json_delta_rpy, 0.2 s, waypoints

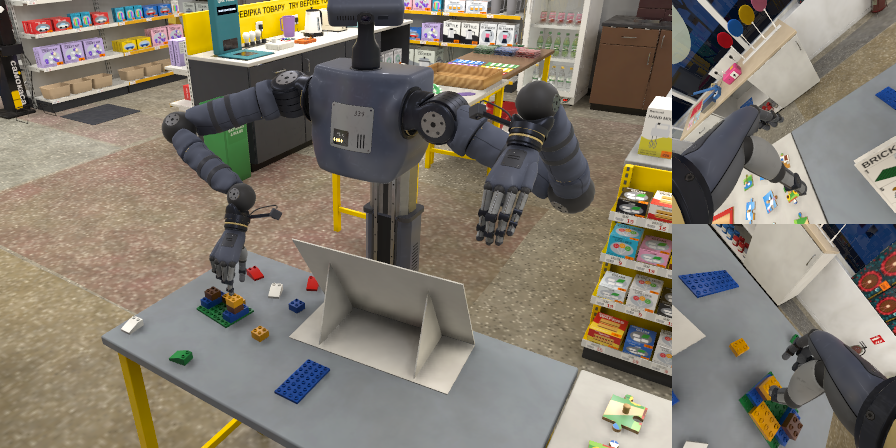R 425 -154 118, 0 -1 -100, 95 30 -1, 30, tips 15 15 124, 15 78 125, 6 43 74, -10 40 66, -21 39 59. L 381 476 444, 0 0 -100, -100 0 0, 96, tips 15 12 123, 21 -106 124, 4 -106 125, -13 -107 122, -28 -104 102. Base. Camera 1286 760 907, -73 -51 -45, -56 83 -2

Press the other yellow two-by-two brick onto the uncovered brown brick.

{"right": {"position": {"x": 5.5, "y": 17.2, "z": -3.9}, "rotation": {"roll": 0.0, "pitch": -0.1, "yaw": 9.0}, "thumb": {"thumb_x": -0.5, "thumb_y": -0.6, "thumb_z": 0.2}, "middle": {"middle_x": 0.0, "middle_y": -0.1, "middle_z": -0.4}, "ring": {"ring_x": 0.0, "ring_y": 0.0, "ring_z": -0.4}, "little": {"little_x": 0.2, "little_y": 0.0, "little_z": -0.2}}, "left": {"position": {"x": 0.3, "y": 0.2, "z": -0.4}}}
